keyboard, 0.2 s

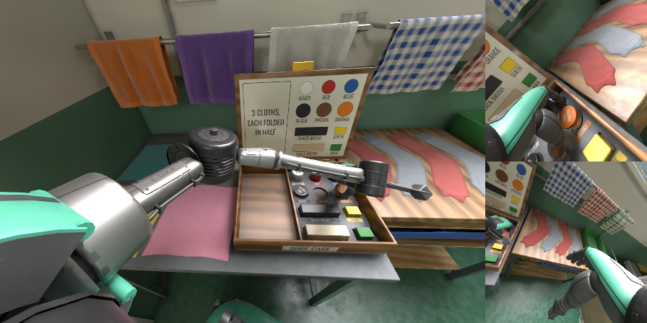R 490 152 60, 0 100 0, 43 0 90, 96, tips 15 -12 123, 21 106 124, 4 106 125, -13 107 122, -28 104 102. L 307 449 333, 1 99 11, -39 11 -92, 26, tips 15 -19 124, 15 -75 125, 6 -45 62, -10 -43 56, -22 -42 51. Base. Head 26 35. Camera 491, -4 67 74, 100 6 0

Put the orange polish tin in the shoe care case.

L> f5 x15
